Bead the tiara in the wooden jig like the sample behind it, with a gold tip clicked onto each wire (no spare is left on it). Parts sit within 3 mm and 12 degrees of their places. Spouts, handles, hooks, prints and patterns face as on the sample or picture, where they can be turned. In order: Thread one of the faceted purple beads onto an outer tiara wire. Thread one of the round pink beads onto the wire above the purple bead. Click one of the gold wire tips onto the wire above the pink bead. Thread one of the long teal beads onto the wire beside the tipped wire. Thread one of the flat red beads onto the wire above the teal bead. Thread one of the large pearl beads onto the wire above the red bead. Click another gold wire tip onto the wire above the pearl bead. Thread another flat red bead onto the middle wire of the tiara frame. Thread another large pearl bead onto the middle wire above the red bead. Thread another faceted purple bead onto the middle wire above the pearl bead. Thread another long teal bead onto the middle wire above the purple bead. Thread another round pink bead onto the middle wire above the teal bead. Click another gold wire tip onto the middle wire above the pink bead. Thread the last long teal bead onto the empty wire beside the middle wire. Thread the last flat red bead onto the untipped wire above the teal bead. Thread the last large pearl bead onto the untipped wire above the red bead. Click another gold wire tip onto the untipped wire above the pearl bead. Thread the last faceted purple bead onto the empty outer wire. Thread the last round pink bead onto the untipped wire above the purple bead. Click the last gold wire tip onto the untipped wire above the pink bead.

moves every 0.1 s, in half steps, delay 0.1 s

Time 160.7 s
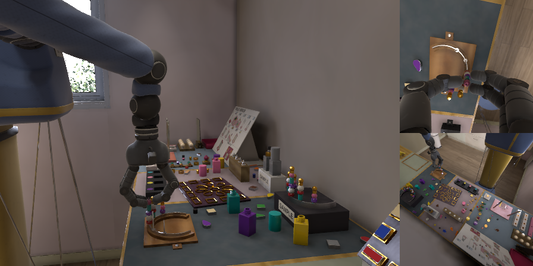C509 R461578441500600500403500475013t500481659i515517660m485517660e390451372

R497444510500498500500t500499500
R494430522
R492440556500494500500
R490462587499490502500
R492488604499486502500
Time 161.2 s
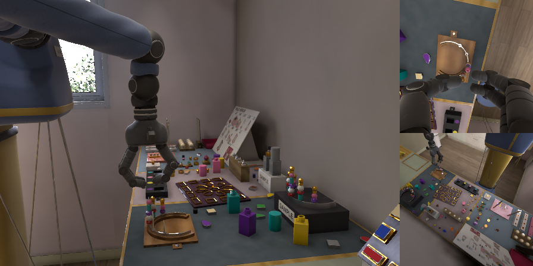C509 R459564450501600500404501472016t500480659i515518660m485519661e394449374

R497504607500484500500
R499512607500484500500
R505514605502484501500
R512514605502484501500
R518514604500484500500
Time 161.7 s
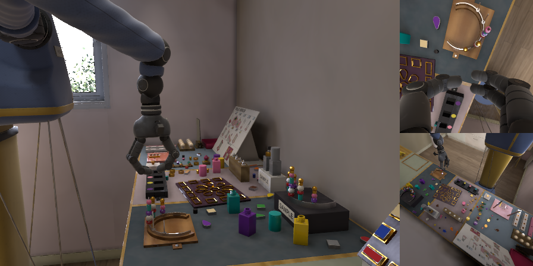C509 R460567478500600500409500458016t500480659i515518660m485519661e424446388

R524514605500484500500
R527514604502484501500
R528514602503486499500e592492580
R526514601501486498500e589492585
R528512602501484498500
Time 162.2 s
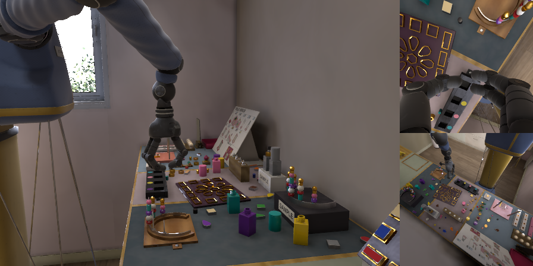C509 R467571505500600500416500446016t500480659i515518660m485519661e453445412

R528512602500484500500
R529512601500484500500e570508590
R529514601503484499500e563506589
R528514602503484499500
R528514602501484498500
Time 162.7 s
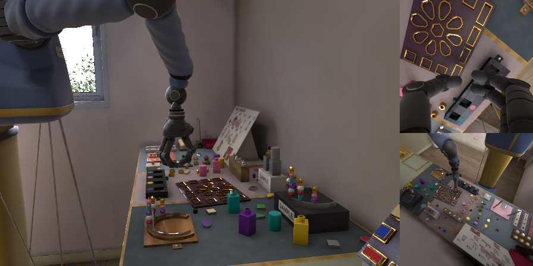C509 R475576533500600500425499434016t500480659i515518660m485519661e472447439

R529514601501486498500
R527514600501486498500e542514594
R527514600501484498500e538510597
R528514598501484498500
R525518594501484498500
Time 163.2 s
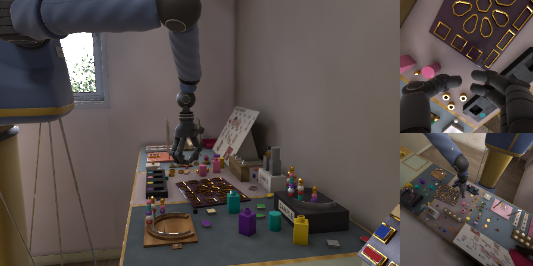C509 R483580560500600499436499423016t500480659i515518660m485519661e484450467

R523524586501484498500
R521528578501486498500
R517532566501488498500
R511532544501490498500
R506526522e504516525
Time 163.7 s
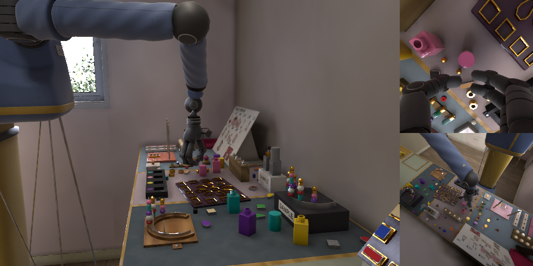C509 R489589581500600499446499416016t500480659i515518660m485519661e488456486

R500514507
hold
hold
hold
hold
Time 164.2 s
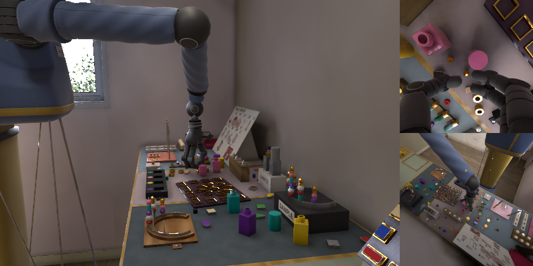C509 R489592583501600500447500415016t500480659i515518660m485519661e488457487

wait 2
R496506502
R496514502
R496518502
R499518502
R497516501500498500500
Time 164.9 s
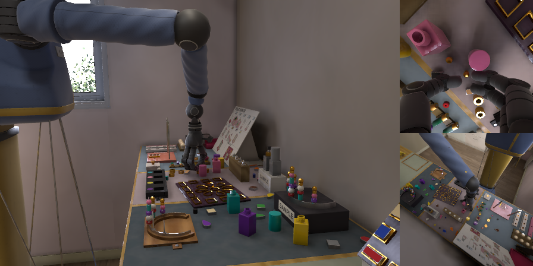C509 R489595583500600500447500415016t500480659i515518660m485519661e488459488

R497512501
hold
hold
Rt500505500i500496500m500495500
Rt500506500i500495500m500494500
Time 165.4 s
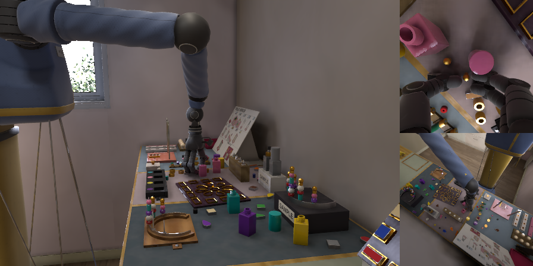C509 R489598583500600500448500415016t500480659i515518660m485519661e488461488

Ri500495500
Rt500504500i500495500m500494500
Rt500498500i500500499m500494500
Ri500500499m500494499
Rt500501499i500498499m500500499
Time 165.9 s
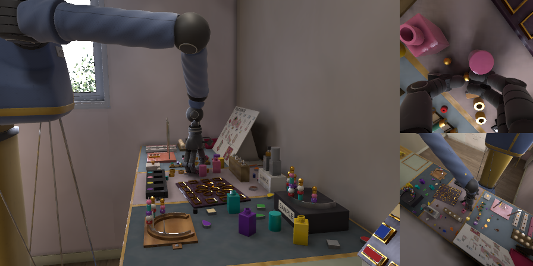C509 R489597583500600500448500415005t500484659i515514660m485510661e488461488

Rt500504498i500496499m500500498
Rt500506497i500495498m500499498
Ri500495498
hold
Ri500494498
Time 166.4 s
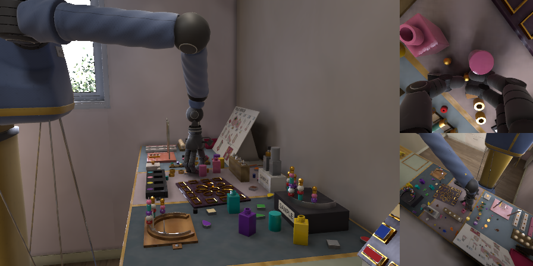C509 R489598583500600500448500415002t500486658i515514660m485508658e488461488

hold
hold
R499488502i500494497m500499500
R497476501
R496464500
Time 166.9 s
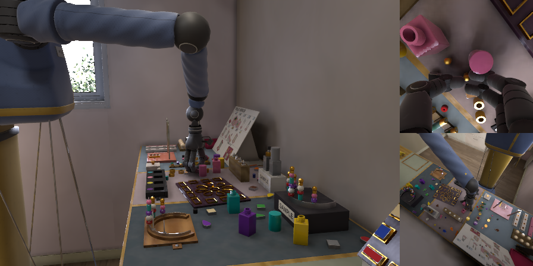C509 R489595583500600500448500415002t500486658i515513660m485507658e488459488

R492458493
R480454472
R465454449
R454460429
R448470415e480478416
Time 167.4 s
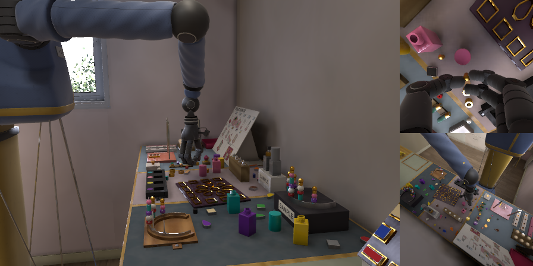C509 R483584572501600500448501415001t500486658i515513660m485507658e486452475

R451478406e474482410
R457480404e469482403
R463480401
R471478399
R474480399
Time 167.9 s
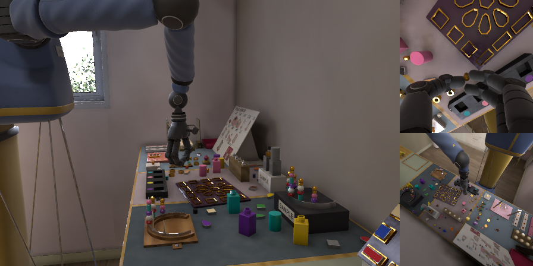C509 R473579546501600500448501415001t500486658i515513660m485507658e477448449

R477478398
R480478397e437486395
R481480398e434486400
R484478398e427490400
R484478398499498502500e418490400
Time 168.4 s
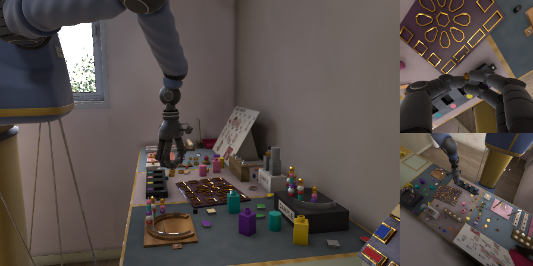C509 R468574517501600500448501415001t500486658i515513660m485507658e460444420

R482480396
R482478396
R482476396t500503499i500493496
R482478396
R481480398e393504425
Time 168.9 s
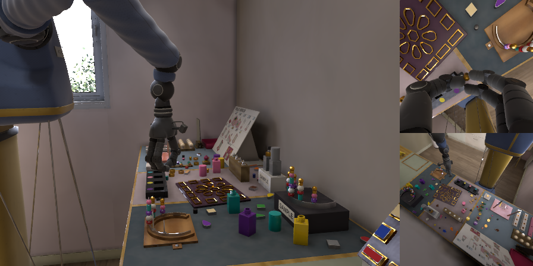C509 R464568489500600501449501414002t500486658i515513660m485507658e433444394

R482478396e389504429
R483478399
R483482399
R484486402
R485488405
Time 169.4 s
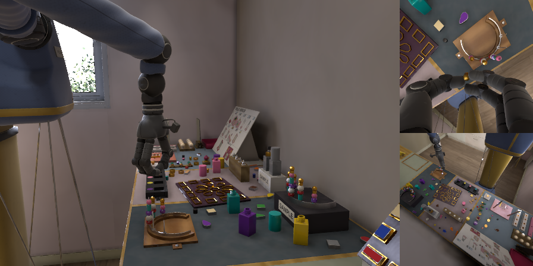C509 R461564461500600501449501414002t500486659i515513660m485507658e402447377

R486498415
R487508425
R490516450
R495520474
R498512492
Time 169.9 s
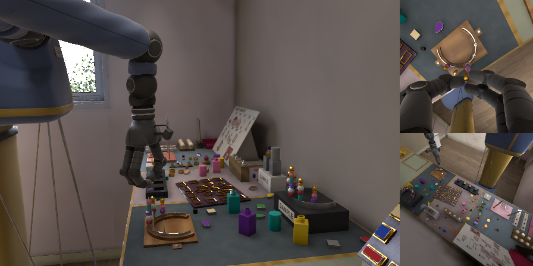C509 R458567444500600501449501414002t500486659i515513660m485507658e386451371

hold
hold
hold
R496498502
hold
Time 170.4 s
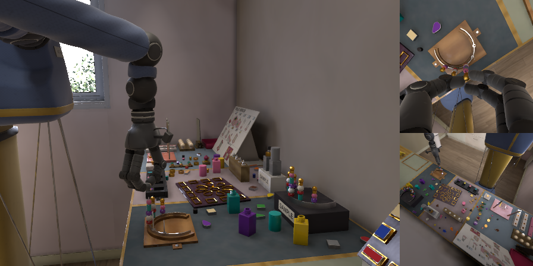C509 R458568443500600500449500414002t500486659i515513660m485507658e386451371

R496498502
hold
hold
R498496503
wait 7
R497496501
hold
hold
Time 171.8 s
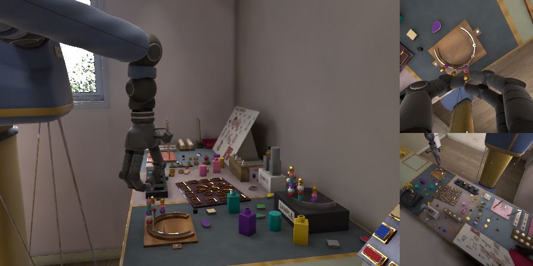C509 R458568443500600500449500414002t500486659i515513660m485507658e386451371

hold
R498508503
R497520505
R495522504
R496516502
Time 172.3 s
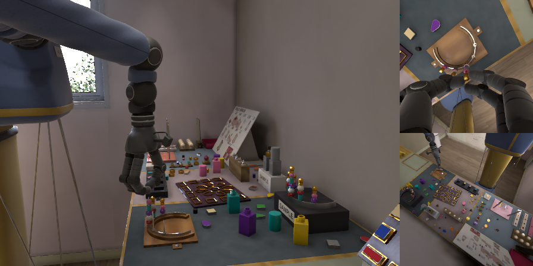C509 R458571444500600500449500414002t500486659i515513660m485507658e388451372

R496512502
R498508503
hold
R497502501
hold
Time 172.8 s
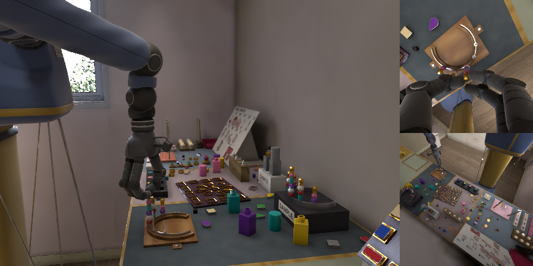C509 R458574444501600500449500414001t500486658i515513659m485507658e388451372

hold
R499500502t500505499i500493497m500499500
R498502503t500510495i500489494m500495497
R498508503t500514492i500486492m500492495
R499510502i500485492
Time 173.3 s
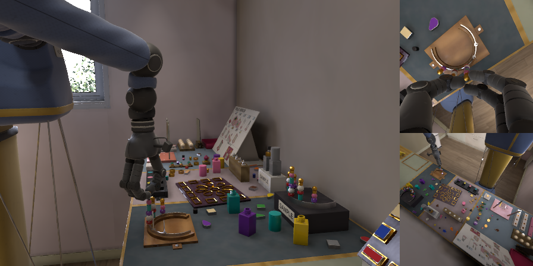C509 R458574444501600500449500414000t500487658i515514659m485503656e389451372

R497508501t500513493i500484492
R497504501i500483492m500497499
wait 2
R497502501
R497498501t500510495i500487494
Rt500503498i500495498m500499499
Rt500499500i500501500m500501500
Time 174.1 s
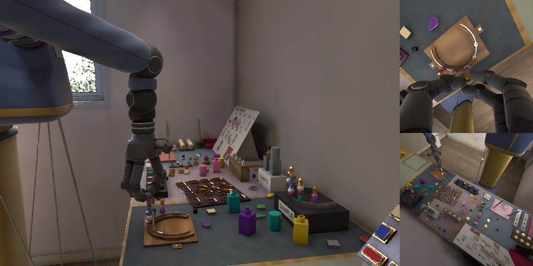C509 R458575444501600500449500414000t500488658i515514659m485501656e389451372

Rt500497500i500502500m500502500
Rt500496500i500503500m500504500
Rt500496500i500504500m500505500
Rt500495500i500505500m500512502
Rt500497500i500503500m500512503
